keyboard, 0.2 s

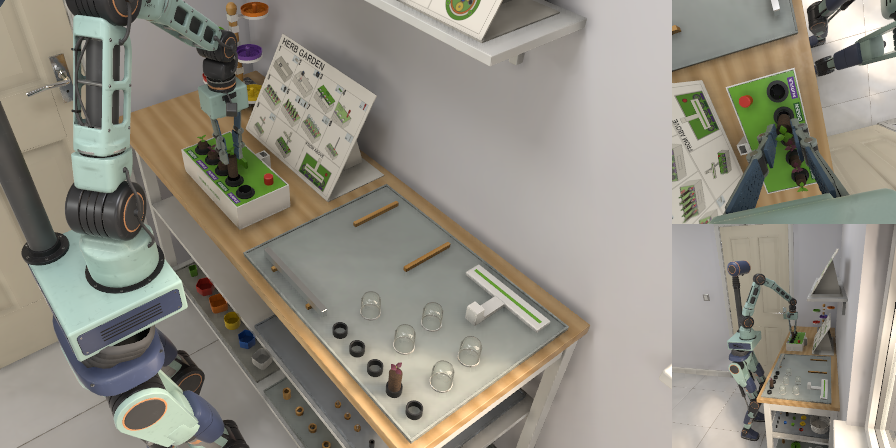R -257 894 1253, -1 100 0, -81 -1 -59, 26. Base. Camera 1058, 0 67 74, 100 0 0

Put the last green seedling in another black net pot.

> f17 x1
